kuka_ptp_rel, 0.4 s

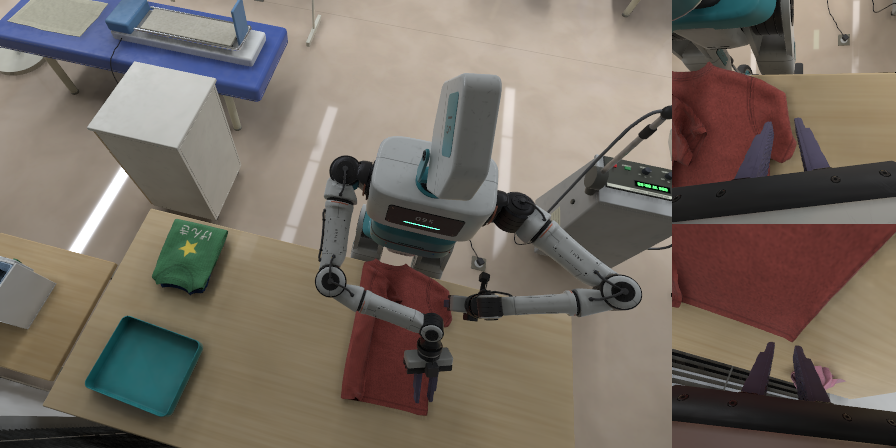R joints 71 -3 -91 81 -146 74 -109, 546 134 848, 60 18 -78, -32 95 -4, 30. L joints 96 59 -117 135 -85 70 -100, 240 191 842, -26 -13 -96, -16 98 -9, 34. Torso joints 347. Base. Camera 680 -133 2100, -45 -9 -89, -25 97 2

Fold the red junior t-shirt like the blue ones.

R: PTP_REL {A1 -2.00, A2 -4.80, A3 -2.76, A4 -7.32, A5 -3.39, A6 -3.02, A7 1.11}
L: PTP_REL {A1 -2.32, A2 -0.86, A3 -1.10, A4 -0.64, A5 -2.80, A6 -1.58, A7 1.11}
